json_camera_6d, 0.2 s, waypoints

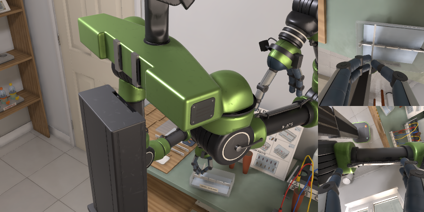R 299 -22 935, 0 85 53, 85 -28 45, 126, tips 0 -75 146, 12 74 147, -12 74 147. L 197 307 1740, -11 87 47, 92 27 -28, 0, tips 0 8 145, 12 -7 146, -12 -8 146. Base. Camera 2128, 0 -84 -54
{"right": {"position": [0.299, -0.022, 0.935], "rotation": [-0.529, -0.453, 0.718, 0.849, -0.283, 0.446], "gripper": 0.126, "thumb": [0.000, -0.075, 0.146], "index": [0.012, 0.074, 0.147], "middle": [-0.012, 0.074, 0.147]}, "left": {"position": [0.197, 0.307, 1.740], "rotation": [0.375, -0.404, 0.834, 0.920, 0.271, -0.283], "gripper": 0.000, "thumb": [0.000, 0.008, 0.145], "index": [0.012, -0.007, 0.146], "middle": [-0.012, -0.008, 0.146]}, "base": [0.000, 0.000, 0.000]}

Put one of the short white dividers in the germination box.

{"right": {"position": [0.299, -0.023, 0.936], "rotation": [-0.529, -0.453, 0.718, 0.849, -0.283, 0.446], "gripper": 0.126, "thumb": [0.000, -0.075, 0.146], "index": [0.012, 0.074, 0.147], "middle": [-0.012, 0.074, 0.147]}, "left": {"position": [0.197, 0.316, 1.748], "rotation": [0.374, -0.408, 0.833, 0.921, 0.271, -0.280], "gripper": 0.000, "thumb": [0.000, 0.002, 0.142], "index": [0.012, -0.002, 0.144], "middle": [-0.012, -0.003, 0.144]}, "base": [0.000, 0.000, 0.000]}
